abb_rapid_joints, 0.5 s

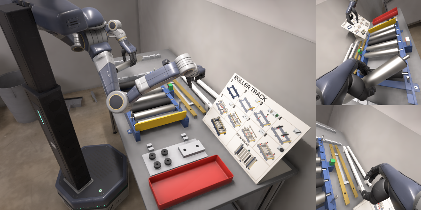R joints 106 51 -53 87 83 -82 -47, 363 -552 231, 24 5 -97, 95 17 25, 30, tips 15 24 124, 24 69 126, 6 69 125, -10 40 65, -21 39 59. L joints 15 48 -62 93 64 -81 -25, 399 -70 171, -6 1 -100, -6 100 1, 33, tips 15 -21 124, 24 -69 126, 6 -70 125, -10 -43 56, -22 -42 51. Torso joints 640. Base. Camera -445 -994 794, 61 50 -61, 63 -78 -1
T_ROB_R: MoveAbsJ [105.6,50.8,-52.5,86.9,83.1,-82.0,-47.5], vmax, fine, tool0;
T_ROB_R: g_MoveTo 29.9;
T_ROB_R: Set_thumb [14.7,24.3,124.3];
T_ROB_R: Set_index [24.1,69.3,125.6];
T_ROB_R: Set_middle [5.9,69.2,125.3];
T_ROB_R: Set_ring [-9.6,40.3,65.5];
T_ROB_R: Set_little [-21.0,39.1,59.2];
T_ROB_L: MoveAbsJ [14.8,47.9,-62.1,93.0,64.4,-81.0,-25.2], vmax, fine, tool0;
T_ROB_L: g_MoveTo 33.4;
T_ROB_L: Set_thumb [14.9,-21.3,124.2];
T_ROB_L: Set_index [24.4,-69.4,125.7];
T_ROB_L: Set_middle [6.3,-69.9,125.2];
T_ROB_L: Set_ring [-10.5,-42.6,55.8];
T_ROB_L: Set_little [-22.0,-41.6,50.8];
Set_torso [639.6];
Set_base [0.0,0.0,0.0];

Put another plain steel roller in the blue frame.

T_ROB_R: g_MoveTo 29.6;
T_ROB_R: Set_thumb [14.8,24.4,124.3];
T_ROB_R: Set_ring [-9.6,40.4,65.1];
T_ROB_R: Set_little [-21.0,39.9,58.4];
T_ROB_L: MoveAbsJ [-0.1,52.9,-59.4,79.7,75.3,-78.3,-43.2], vmax, fine, tool0;
T_ROB_L: g_MoveTo 18.7;
T_ROB_L: Set_thumb [18.8,-48.3,116.2];
T_ROB_L: Set_index [21.6,-54.2,121.4];
T_ROB_L: Set_middle [6.0,-56.8,120.5];
T_ROB_L: Set_ring [-10.7,-42.8,55.6];
T_ROB_L: Set_little [-21.5,-41.6,50.7];
